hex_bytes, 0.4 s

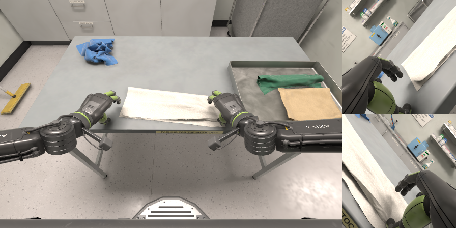R 162 480 353, 1 88 47, -34 -44 83, 56, tips 15 11 121, 24 82 125, 6 82 125, -10 40 66, -21 39 60. L -212 482 353, 0 88 47, -35 44 -83, 55, tips 15 -12 121, 24 -82 125, 6 -82 125, -10 -40 66, -21 -39 60. Base. Head 0 55. Camera 1329, 0 82 57, 100 0 0

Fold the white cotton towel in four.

8027EB7169168678014C58008008008008008008008008008008008008008008008068147146DB86D7F44CE7F27F6802800800800800800800800800800800800800800800800800800
